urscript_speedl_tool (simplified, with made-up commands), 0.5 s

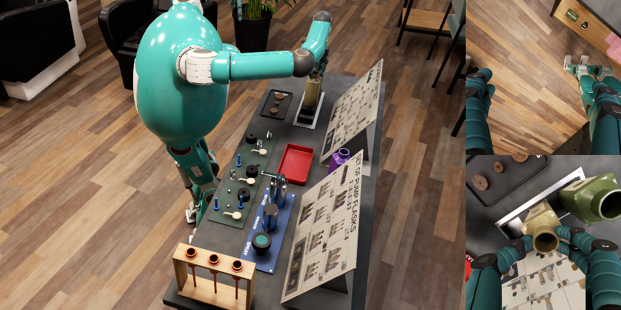R 348 883 1443, 3 100 3, 73 -4 69, 26, tips 0 -21 145, 12 22 146, -12 23 146. L 22 780 1826, 0 100 -1, 18 -1 -98, 126, tips 0 75 145, 12 -74 147, -12 -74 147. Base. Camera 1866, 0 69 73, 100 0 0

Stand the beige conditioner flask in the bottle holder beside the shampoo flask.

right: speedl(in_tool([0.000, 0.000, 0.006, 0.00, 0.00, 0.00]), a=5)
right: rq_move(232)
right: set_thumb([0.000, 0.000, 0.000])
right: set_index([0.000, 0.000, 0.000])
right: set_middle([0.000, 0.000, 0.000])
left: speedl(in_tool([0.000, 0.000, 0.000, 0.00, 0.00, 0.00]), a=5)
left: rq_move(0)
left: set_thumb([0.000, 0.000, 0.000])
left: set_index([0.000, 0.000, 0.000])
left: set_middle([0.000, 0.000, 0.000])
set_base([0.000, 0.000, 0.000])
